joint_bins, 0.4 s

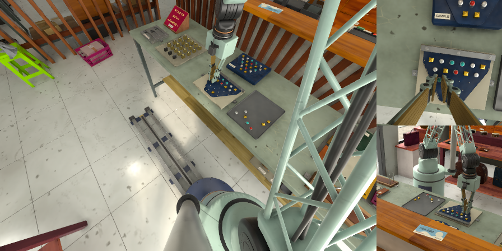R joints -36 35 107 0 39 56, 625 430 909, 0 0 -100, -34 -94 0, 14. Torso joints 48. Camera 34 243 1457, 38 24 -89, 52 -85 0

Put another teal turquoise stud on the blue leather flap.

128 130 129 128 125 128 0 128
